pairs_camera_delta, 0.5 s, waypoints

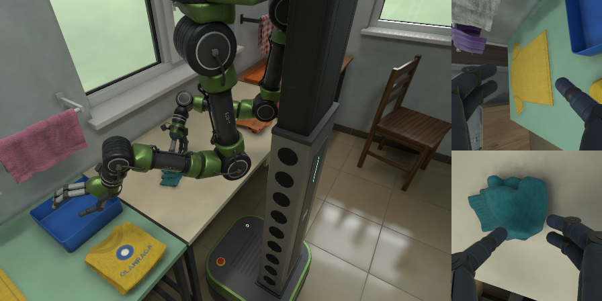R -210 19 1201, -5 90 44, 34 -39 85, 47, tips 0 -32 146, 12 32 147, -12 31 147. L -439 162 768, -85 51 10, 39 50 77, 70, tips 0 44 146, 12 -44 147, -12 -43 147. Base. Camera 979, -3 -78 -62

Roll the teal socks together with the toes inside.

R: position x=+5 y=+14 z=+24 rotation rx=-1.4 ry=-2.1 rz=-1.4 grip=+1 thumb thumb_x=+0 thumb_y=+1 thumb_z=+0 index index_x=+0 index_y=-1 index_z=+0 middle middle_x=+0 middle_y=+0 middle_z=+0 | L: position x=+0 y=+0 z=+0 grip=-1 thumb thumb_x=+0 thumb_y=+0 thumb_z=+0 index index_x=+0 index_y=+0 index_z=+0 middle middle_x=+0 middle_y=+0 middle_z=+0 | base forward=+0 left=+0 turn_left=+0.0
